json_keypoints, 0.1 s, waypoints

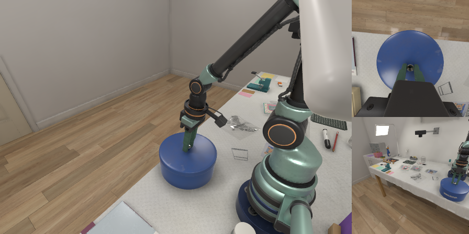R 282 2 105, 12 0 -99, 0 -100 0, 20. Camera 34 390 526, 51 -66 -55, -79 -61 0
{"arm": {"points": [267.3, 2.2, 224.0, 282.2, 22.3, 104.9, 282.1, -17.7, 104.9]}}

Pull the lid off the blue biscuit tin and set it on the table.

{"arm": {"points": [267.0, 2.3, 237.1, 282.0, 12.6, 118.0, 281.9, -7.8, 118.0]}}
